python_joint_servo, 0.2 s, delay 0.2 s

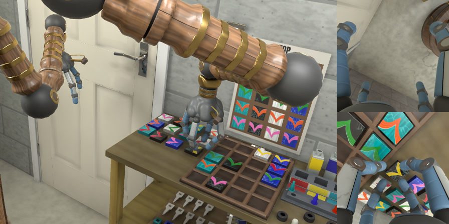R joints 48 71 -108 101 67 -77 -38, 634 -211 849, 0 0 -100, -11 99 -1, 48, tips 0 -34 179, 34 0 179, 0 33 179, -34 0 179. L joints -40 24 79 113 -26 -116 41, 519 435 853, 0 0 -100, 0 -100 0, 195, tips 0 110 179, 110 0 179, 0 -110 179, -110 0 179. Torso joints 422. Base. Camera -280 -710 1461, 73 52 -44, 61 -78 10
right.servo_j([0.846, 1.243, -1.887, 1.767, 1.169, -1.344, -0.656])
right.gripper.move(0.048)
right.move_thumb(0.000, -0.034, 0.179)
right.move_index(0.034, 0.000, 0.179)
right.move_middle(0.000, 0.033, 0.179)
right.move_ring(-0.034, 0.000, 0.179)
left.servo_j([-0.702, 0.411, 1.375, 1.976, -0.449, -2.018, 0.709])
left.gripper.move(0.195)
left.move_thumb(0.000, 0.110, 0.179)
left.move_index(0.110, 0.000, 0.179)
left.move_middle(0.000, -0.110, 0.179)
left.move_ring(-0.110, 0.000, 0.179)
torso.move(0.422)
base.move(0.000, 0.000, 0.000)

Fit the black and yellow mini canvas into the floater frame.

right.servo_j([0.817, 1.218, -1.893, 1.751, 1.149, -1.338, -0.636])
right.move_thumb(0.000, -0.034, 0.178)
right.move_index(0.035, 0.000, 0.179)
right.move_middle(0.000, 0.034, 0.179)
left.servo_j([-0.701, 0.412, 1.374, 1.977, -0.450, -2.019, 0.708])
